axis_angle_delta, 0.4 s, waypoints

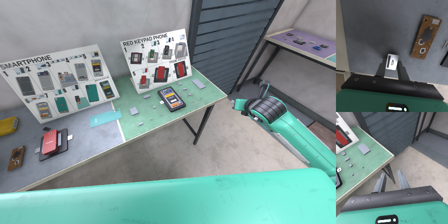R 510 -386 939, 75 -14 -65, -18 -98 1, 34. L 244 677 870, 0 0 -100, 41 -91 0, 31. Base. Camera 127 -5 1388, 61 -5 -79, -7 -100 0

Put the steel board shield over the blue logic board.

right position: 0.0 0.0 0.0; rotation: 0.90 -0.43 0.03 0.1
left position: 2.1 -3.5 3.7; rotation: -0.01 0.00 -1.00 6.3; gripper: 2.8
